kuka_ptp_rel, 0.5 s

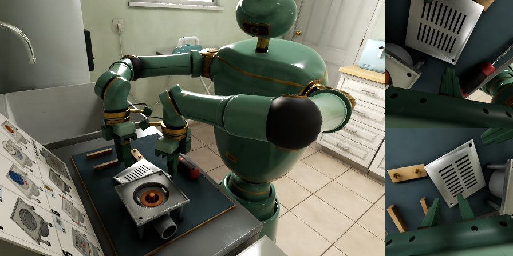R joints 98 26 -83 90 -119 101 29, 547 -64 60, 0 22 -98, -5 97 22, 36. L joints 116 18 -105 108 126 -91 51, 444 33 51, 1 1 -100, -89 -45 -1, 0. Torso joints 232. Base. Camera 754 494 499, -55 -68 -48, -81 59 8

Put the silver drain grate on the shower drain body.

R: PTP_REL {A1 -4.50, A2 3.54, A3 1.09, A4 2.88, A5 5.10, A6 -4.24, A7 -13.46}
L: PTP_REL {A1 -5.02, A2 0.80, A3 0.10, A4 -1.49, A5 -4.75, A6 0.08, A7 -9.31}
